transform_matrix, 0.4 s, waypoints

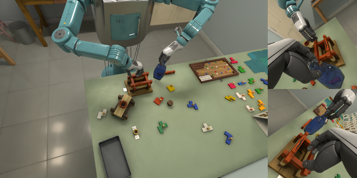R 503 -38 149, 0 0 -100, -2 100 0, 26, tips 15 26 124, 24 67 126, 6 67 125. L 477 153 192, 3 -6 -100, -34 94 -7, 15, tips 15 -29 124, 23 -59 125, 6 -59 125. Base. Camera 942 -229 761, -48 23 -85, 28 95 10
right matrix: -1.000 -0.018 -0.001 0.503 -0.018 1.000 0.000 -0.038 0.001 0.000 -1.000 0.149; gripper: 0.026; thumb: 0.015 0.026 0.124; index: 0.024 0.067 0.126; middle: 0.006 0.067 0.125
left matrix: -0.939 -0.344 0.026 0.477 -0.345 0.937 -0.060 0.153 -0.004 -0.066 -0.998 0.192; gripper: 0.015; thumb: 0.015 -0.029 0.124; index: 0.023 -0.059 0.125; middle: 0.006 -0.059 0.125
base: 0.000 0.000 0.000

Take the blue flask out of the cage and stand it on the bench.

right matrix: -1.000 -0.017 0.001 0.503 -0.017 1.000 0.000 -0.039 -0.001 0.000 -1.000 0.143; middle: 0.006 0.067 0.126
left matrix: -0.940 -0.341 0.025 0.476 -0.342 0.938 -0.060 0.154 -0.003 -0.065 -0.998 0.171; gripper: 0.001; thumb: 0.016 -0.043 0.120; index: 0.022 -0.052 0.122; middle: 0.005 -0.052 0.122
